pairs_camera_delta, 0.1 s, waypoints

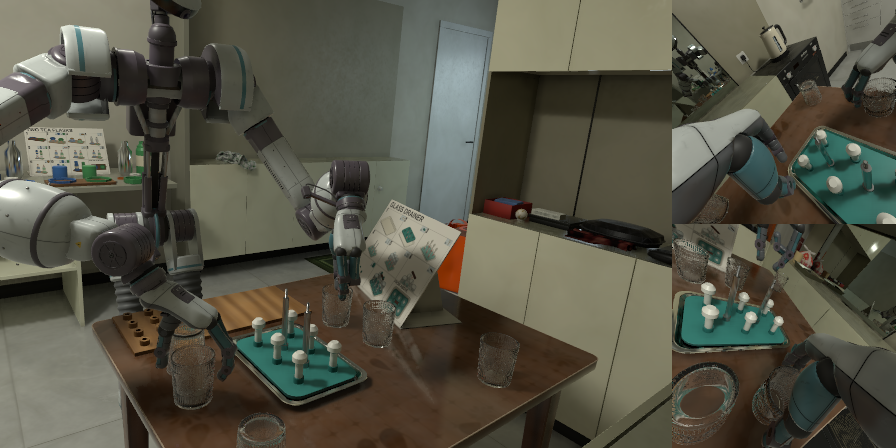R -270 264 914, -7 97 25, 99 9 -10, 103, tips 22 -4 153, 34 120 154, 9 119 154. L 12 138 1049, -8 96 25, -17 -26 95, 13, tips 21 -34 153, 23 -82 155, 9 -54 93. Base. Camera 572, 7 -97 -24

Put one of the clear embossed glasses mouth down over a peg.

R: position x=+1 y=+0 z=+0 rotation rx=+0.0 ry=-0.6 rz=-0.5 grip=-7 thumb thumb_x=+0 thumb_y=+5 thumb_z=+0 index index_x=+0 index_y=-6 index_z=+0 middle middle_x=+0 middle_y=-5 middle_z=+0 | L: position x=+0 y=+1 z=-1 rotation rx=+0.2 ry=+0.3 rz=+0.0 grip=-1 thumb thumb_x=-1 thumb_y=+2 thumb_z=+0 index index_x=+0 index_y=+0 index_z=+0 middle middle_x=-1 middle_y=-1 middle_z=-1 | base forward=+0 left=+0 turn_left=+0.0
